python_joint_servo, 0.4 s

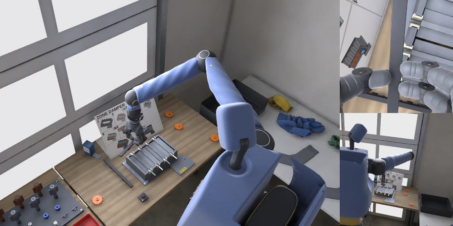R joints 95 36 -115 102 -67 -1 -33, 755 -206 152, 1 0 -100, -99 -12 -1, 10, tips 0 -19 159, 15 14 160, -15 14 160. Torso joints 895. Base. Camera -164 689 1736, 42 -55 -72, -76 -64 5
arm.servo_j([1.662, 0.634, -2.011, 1.774, -1.177, -0.021, -0.569])
arm.gripper.move(0.010)
arm.move_thumb(0.000, -0.019, 0.159)
arm.move_index(0.015, 0.014, 0.160)
arm.move_middle(-0.015, 0.014, 0.160)
torso.move(0.895)
base.move(0.000, 0.000, 0.000)

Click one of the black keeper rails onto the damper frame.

arm.servo_j([1.591, 0.720, -1.999, 1.791, -1.164, -0.095, -0.434])
arm.gripper.move(0.000)
arm.move_thumb(0.000, -0.008, 0.153)
arm.move_index(0.015, 0.006, 0.156)
arm.move_middle(-0.015, 0.006, 0.156)
torso.move(0.898)
